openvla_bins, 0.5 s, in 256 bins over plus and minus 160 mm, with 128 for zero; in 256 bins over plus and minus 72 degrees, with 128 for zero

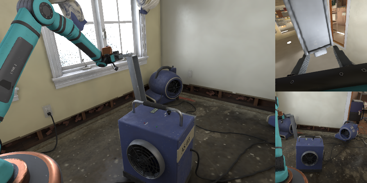R -60 -262 1173, 94 -13 -32, 27 -30 92, 65. Camera 983, -6 -93 -35

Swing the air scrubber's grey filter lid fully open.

66 108 136 128 128 128 255
